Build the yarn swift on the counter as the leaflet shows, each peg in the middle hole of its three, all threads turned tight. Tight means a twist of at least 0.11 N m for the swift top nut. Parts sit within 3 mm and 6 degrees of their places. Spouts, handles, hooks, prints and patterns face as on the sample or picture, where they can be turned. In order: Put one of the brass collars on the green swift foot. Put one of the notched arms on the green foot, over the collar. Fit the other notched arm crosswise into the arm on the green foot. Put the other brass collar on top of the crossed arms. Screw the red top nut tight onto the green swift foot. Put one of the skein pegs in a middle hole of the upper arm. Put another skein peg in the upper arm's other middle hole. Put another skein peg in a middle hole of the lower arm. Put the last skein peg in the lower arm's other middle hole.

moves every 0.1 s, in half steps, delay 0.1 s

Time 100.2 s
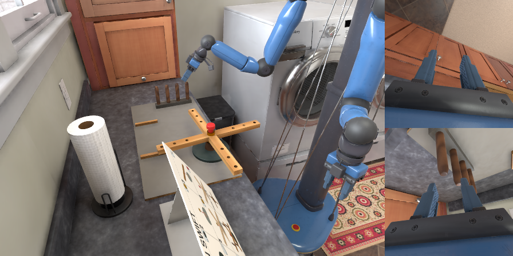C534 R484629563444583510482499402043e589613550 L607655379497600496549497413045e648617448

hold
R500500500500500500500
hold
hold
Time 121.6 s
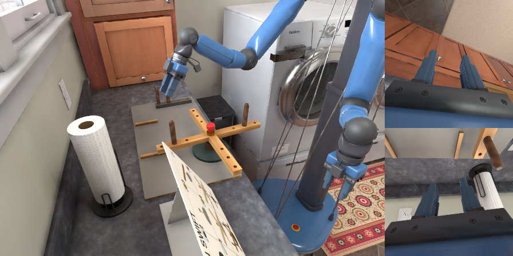C534 R468606472455585473551499414040e558591518 L607655379498600496549497413045e648617448

R484522606501508497500
R486524605502506499500
R487530607504506498500
R487530607502506499500
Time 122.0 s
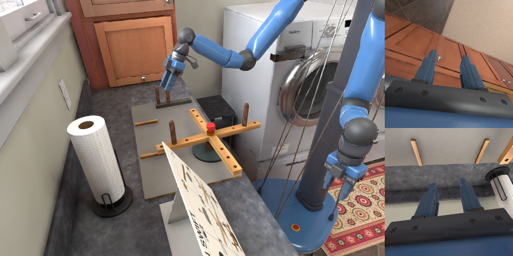C534 R465612495455586476547499412040e559596529 L607655379498600496549497413045e648617448

R486530605501506497500
R486530605501508497500
R486530605502508499500
R487530604502506499500
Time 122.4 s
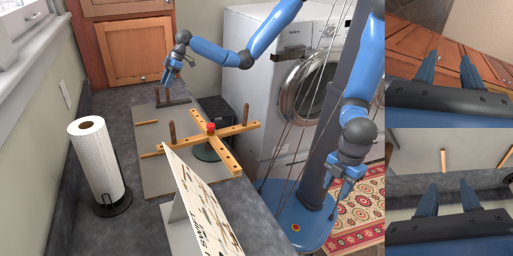C534 R462619519456587479542499409040e560598539 L607655379497600496549497413045e648617448

R487530604502506499500
R486530605501506497500
R487528600501506497500
R487526591502506499500
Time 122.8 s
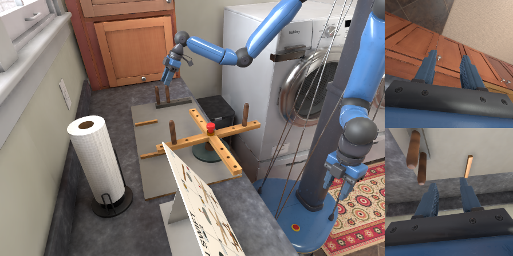C534 R459625542456588481538499408040e560599549 L607655379497600496549497413045e648617448

R491522568502506499500
R496516543502504499500
R498508522
hold
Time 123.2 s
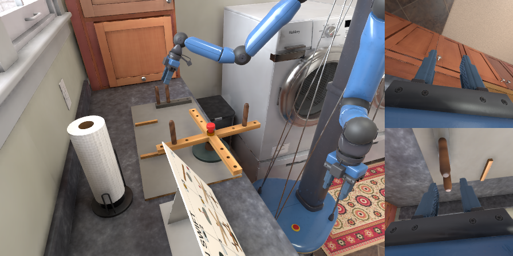C534 R457630554456588483536499407040e559598555 L607655379498600496549497413045e648617448

hold
hold
R502512499
R502524499
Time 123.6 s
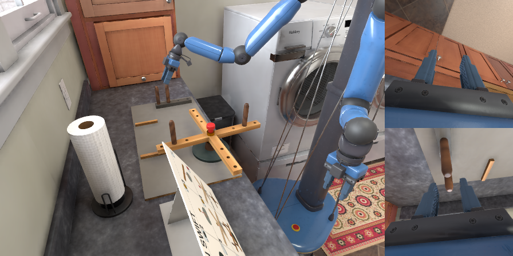C534 R457630555456588483535500406040e559598555 L607655379498600496549497413045e648617448

R500534500
R499538498
R500540500
R500536500
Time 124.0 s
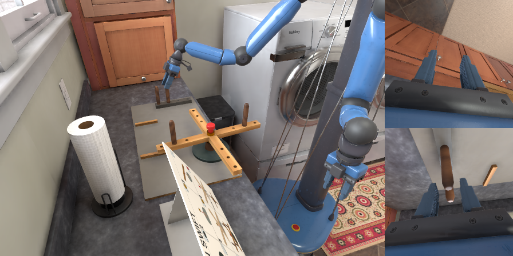C534 R457638555456588483535500406040e561599555 L607655379498600496549497413045e648617448

R500530500
R502524499
R502514499
hold
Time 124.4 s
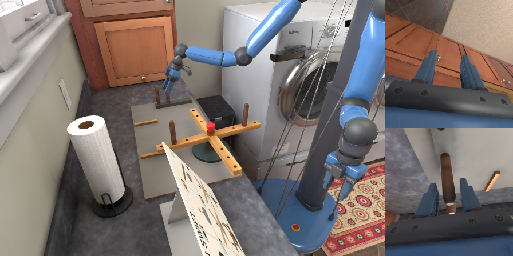C534 R457644555456588483535500406040e561599555 L607655379498600496549497413045e648617448

hold
hold
R501500502500500500460
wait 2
R500498500
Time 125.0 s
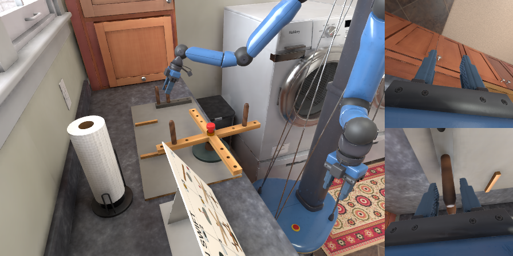C534 R457645555456588483535500406033e562599555 L607655379498600496549497413045e648617448

hold
hold
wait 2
R500486500
R502472499
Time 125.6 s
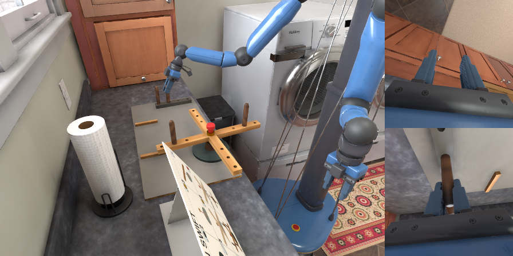C534 R457644555456588483535500406019e562599555 L607655379498600496549497413045e648617448

R505464493
R512464480
R526466455
R540468434
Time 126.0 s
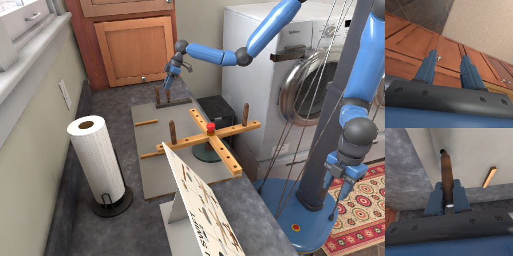C534 R458639554456588484535500406019e562600554 L607655379498600496549497413045e648617448

R546466421
R548464416
R550464415
R550464415
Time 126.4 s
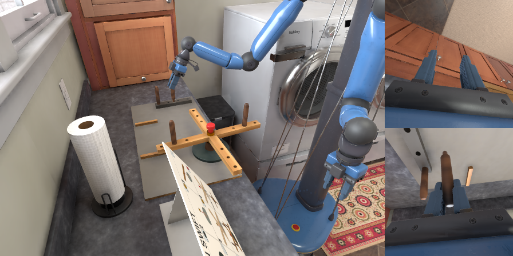C534 R467630537456588484535500406019e569604547 L607655379498600496549497413045e648617448

R548464416
R548466416
R550468415
R552470414
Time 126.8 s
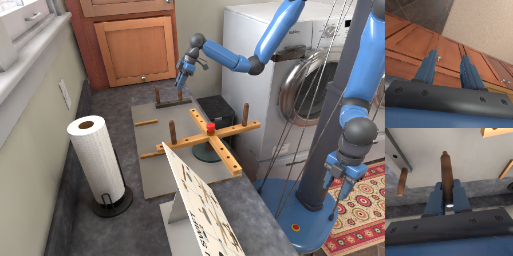C534 R478622518456588484535500406019e574607540 L607655379498600496549497413045e648617448

R552472414
R552478414
R549492417
R543504427
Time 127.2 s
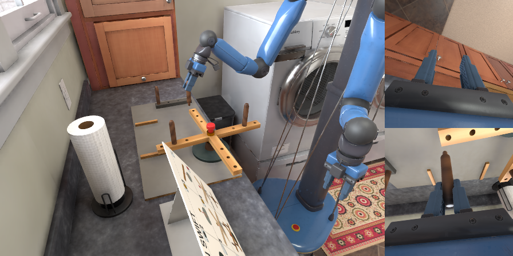C534 R490617499456588484535500406019e578608533 L607655379498600496549497413045e648617448

R530516450
R515524474
R506518490
hold
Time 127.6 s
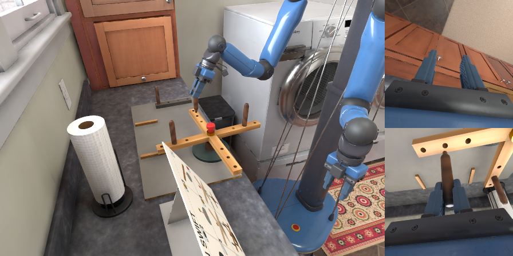C534 R497620487456588483535500406019e582609530 L607655379498600496549497413045e648617448

hold
hold
R503506501
R505514502
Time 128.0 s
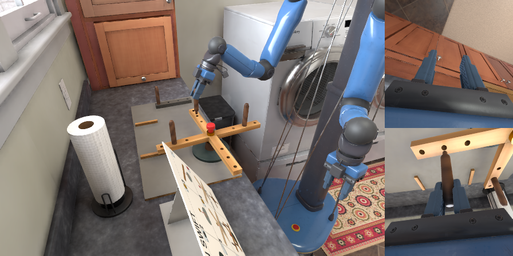C534 R497620487456588483535500406019e583609530 L607655379498600496549497413045e648617448

R504520503
R502522504499500498500
R498524505494500497500
R498526508492500498500
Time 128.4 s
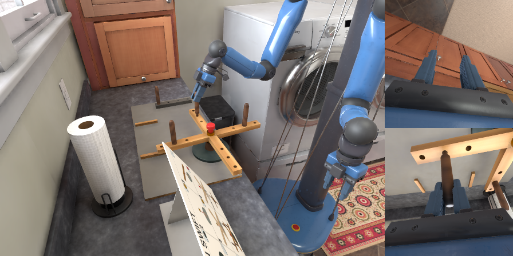C534 R497624488457588483535499406019e585610531 L607655379498600496549497413045e648617448

R499530507494500497500
R500534504496500497500
R500538504
R500536504499500498500
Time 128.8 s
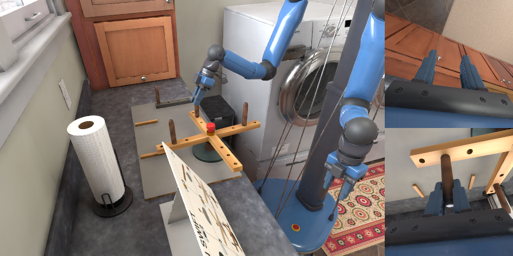C534 R497630489458588478535494407019e587611533 L607655379497600496549497413045e648617448

R500530504
R499526503
R498516501505500497500
R499504498508500498500
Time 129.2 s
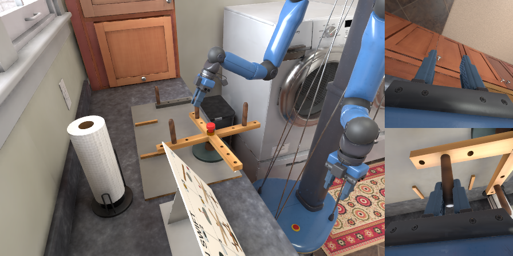C534 R497631489457587476535492407019e588612534 L608655379497600496549498413045e648617448

R501490493512500501500
R502478490515500503500
R504476491514500504500
R503480494509500504500
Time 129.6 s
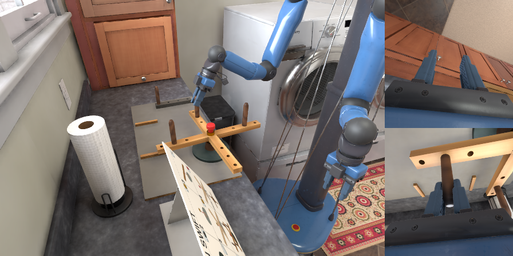C534 R497629487457589483536499407019e586611532 L607655379498600496549497413045e648617448

R503490496
R502496499
hold
hold
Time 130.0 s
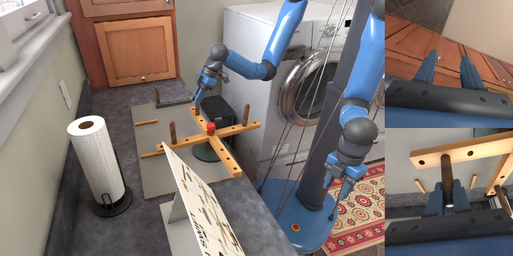C534 R498626487455588487535504407019e586610530 L607655379498600496549497413045e648617448

R499506503496500497521
R497512506494500497500
R498510505494500497500
hold
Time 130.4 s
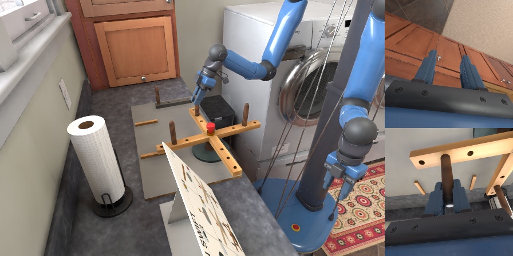C534 R497628487457589484536501407022e586611531 L607655379498600496549497413045e648617448

hold
hold
hold
hold
R500482500
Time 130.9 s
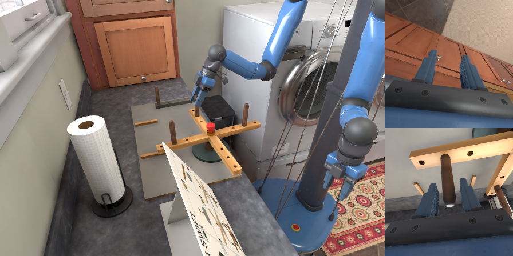C534 R497628487457589483536500407040e586611531 L607655379498600496549497413045e648617448

R498464501
R495442507
R486428516
R465438541
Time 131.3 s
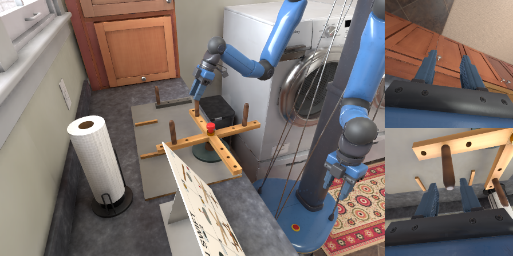C534 R496618489457589483536500407040e583609530 L607655379498600496549497413045e648617448

R445462563
R435488578
R430504582
R430514582
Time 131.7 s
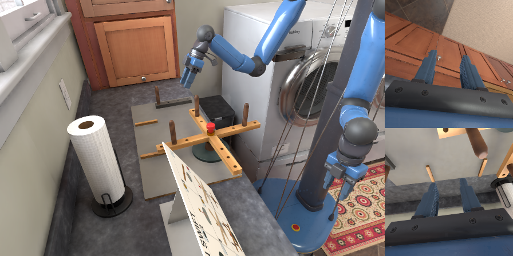C534 R484612502457589483536499407040e573605532 L607655379497600496549497413045e648617448

R433520579
R435524578501500502500
R433526579
R433528579
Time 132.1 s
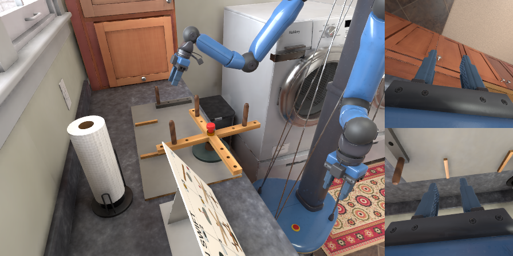C534 R471616518457589483536500407040e565602539 L607655379497600496549497413045e648617448

R435530578
R435530578
R435530578
R439528573499502503500
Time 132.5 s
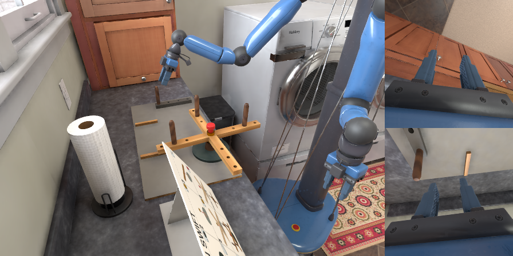C534 R457623535457589483536500407040e557596546 L607655379497600496549497413045e648617448

R444526566
R457522548501500502500
R473518530
R489510513
